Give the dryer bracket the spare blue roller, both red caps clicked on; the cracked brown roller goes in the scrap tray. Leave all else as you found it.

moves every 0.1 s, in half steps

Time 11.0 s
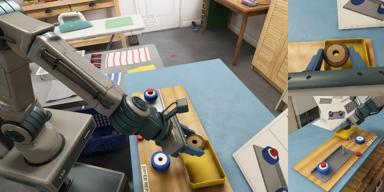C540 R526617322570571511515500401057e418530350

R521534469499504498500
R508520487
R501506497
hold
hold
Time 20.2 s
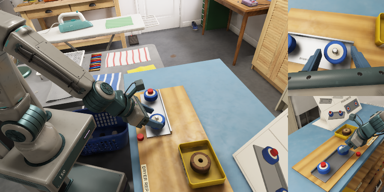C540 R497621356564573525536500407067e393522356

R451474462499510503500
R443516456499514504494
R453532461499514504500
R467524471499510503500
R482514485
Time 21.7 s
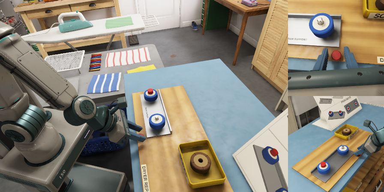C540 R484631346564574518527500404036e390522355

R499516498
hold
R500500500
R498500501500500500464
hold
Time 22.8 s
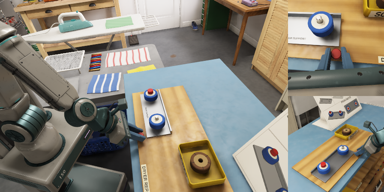C540 R484630346565574518526500404023e391522355

R512426511500498500500
R527422522500494500500
R549446538500490500500
R564478550500486500500
R563498546500488500500
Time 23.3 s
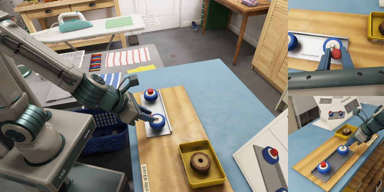C540 R495618355562575522534500406023e387522356

R544502536502490499500
R521500518
hold
hold
hold
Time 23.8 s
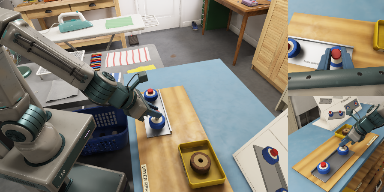C540 R499618358562574525537500407023e393522356

R500506500
R497512499
R497516499
R500516500
R500516500
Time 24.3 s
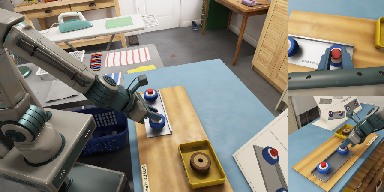C540 R499621358562574525537500407023e394522356

R500514500
R500514500
R500514500
hold
hold
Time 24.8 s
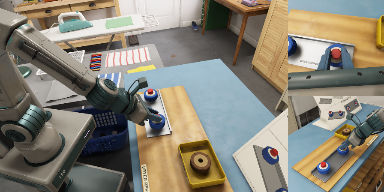C540 R499623358563574525537500407023e396523356

R499504498
R499496498
hold
hold
hold
R499496498500500500522
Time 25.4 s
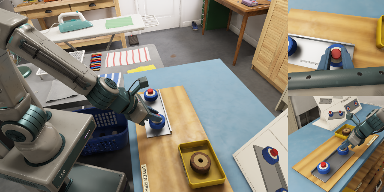C540 R499623358562574525537500407023e396523356

hold
R498496501
hold
R498492501500500500507
R497476499
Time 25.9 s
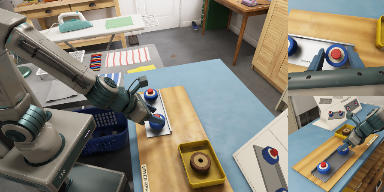C540 R499621358562574525537500407052e395523356

R495454498500500500512
R493434498499500498500
R490426497501500496511
R492424496502500495500
R492436496502500495505
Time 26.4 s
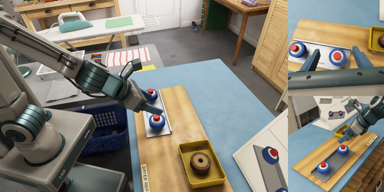C540 R497605357564573525537500407075e383521356

R495452498502500495500
R497470499
hold
hold
hold
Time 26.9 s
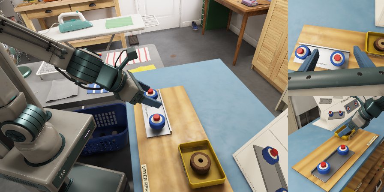C540 R497598357566571526537500407080e379521357

hold
hold
hold
hold
hold
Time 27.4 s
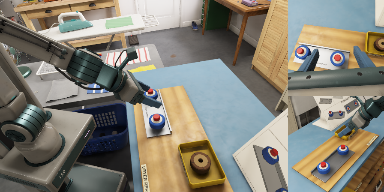C540 R497598357566571526537500407080e379521357

hold
hold
hold
hold
hold
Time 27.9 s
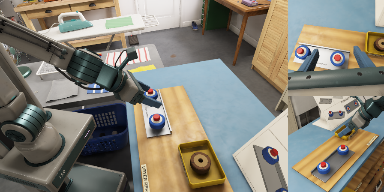C540 R497598357566571526537500407080e379521357

done
